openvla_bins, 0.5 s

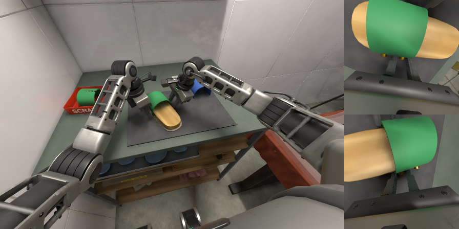R 1 -56 595, -35 50 79, -49 -82 30, 26. L -107 -8 549, 20 62 76, 53 59 -61, 26. Camera 428, 0 -68 -73

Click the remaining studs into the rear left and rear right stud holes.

143 100 110 108 112 132 67 111 113 100 164 137 116 69
